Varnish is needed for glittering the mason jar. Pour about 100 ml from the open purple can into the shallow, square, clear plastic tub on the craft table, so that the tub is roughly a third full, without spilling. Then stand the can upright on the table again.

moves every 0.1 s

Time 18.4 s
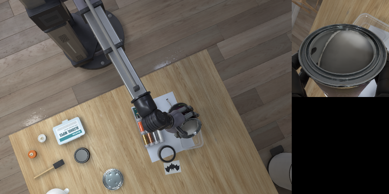C581 R540822274559580504449541425094t518448647i518558648m482560647r482446647e491772293

R500501500504500502500
R500502499505500503500
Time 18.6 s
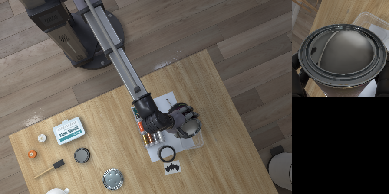C581 R540822274558581507448543426094t518448647i518558648m482560647r482446647e492772292

R500502499504500503500
R500501499504500503500
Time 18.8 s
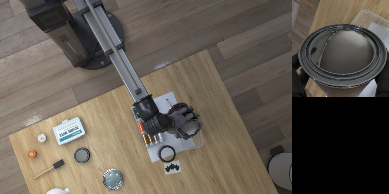C581 R541823274557582509448544427094t518448647i518558648m482560647r482446647e493772290

R500501500504500502500
R500501500504500502500
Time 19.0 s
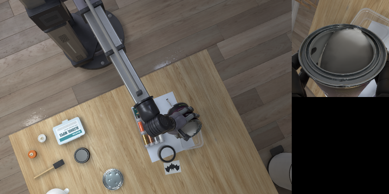C581 R541823274556582511447546429094t518448647i518558648m482560647r482446647e494772289

R499501500503500502500
R499501499503500502500
